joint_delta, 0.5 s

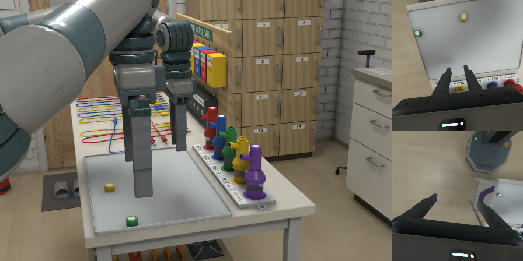R joints 106 66 -82 125 -71 105 -118, 445 -348 251, 0 0 -100, 0 100 0, 128. L joints 102 26 -101 102 -81 83 -104, 591 85 131, 1 1 -100, -4 100 1, 40. Torso joints 638. Base. Camera 379 -1045 540, 21 93 -31, 97 -23 -1

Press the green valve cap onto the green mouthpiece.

R501500500500501501500500 L482391500591473465701500 T499 B500500500
